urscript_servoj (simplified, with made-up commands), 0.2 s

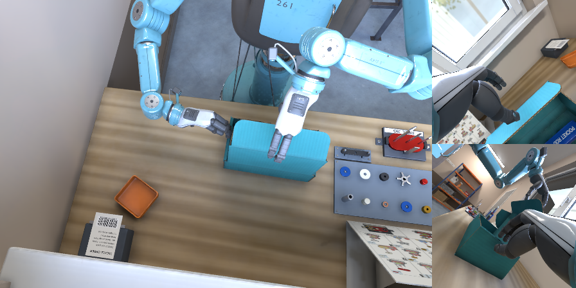R joints 29 42 -31 84 131 -62 -93, 470 -156 85, 12 71 -70, 12 69 72, 17, tips 15 31 124, 21 63 125, 4 63 126. L joints 91 12 -71 102 39 -94 72, 549 -24 290, 19 -6 -98, -97 12 -19, 68, tips 15 -5 124, 21 -88 126, 4 -89 125. Torso joints 268. Base. Camera 820 -118 969, -33 -6 -94, -17 99 0
right: servoj([0.5082, 0.7322, -0.5341, 1.4580, 2.2860, -1.0834, -1.6252])
right: rq_move(209)
right: set_thumb([0.015, 0.031, 0.124])
right: set_index([0.021, 0.063, 0.125])
right: set_middle([0.004, 0.063, 0.126])
left: servoj([1.5914, 0.2152, -1.2372, 1.7863, 0.6778, -1.6451, 1.2532])
left: rq_move(74)
left: set_thumb([0.015, -0.005, 0.124])
left: set_index([0.021, -0.088, 0.126])
left: set_middle([0.004, -0.089, 0.125])
set_torso([0.268])
set_base([0.000, 0.000, 0.0000])

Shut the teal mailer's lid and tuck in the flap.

right: servoj([0.5077, 0.7114, -0.5353, 1.4145, 2.2811, -1.1020, -1.6553])
right: rq_move(207)
left: servoj([1.5719, 0.1573, -1.2675, 1.7501, 0.6861, -1.6747, 1.2547])
left: rq_move(86)
left: set_thumb([0.015, -0.007, 0.124])
left: set_index([0.021, -0.087, 0.126])
left: set_middle([0.004, -0.087, 0.125])
set_base([0.000, 0.000, -0.0001])
